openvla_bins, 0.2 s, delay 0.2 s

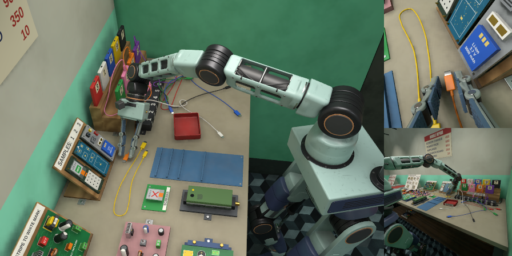R -233 82 1350, -18 98 13, -96 -21 21, 26. Base. Camera 1044, 0 -71 -71

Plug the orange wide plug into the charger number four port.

128 131 132 128 128 128 48 128 128 128
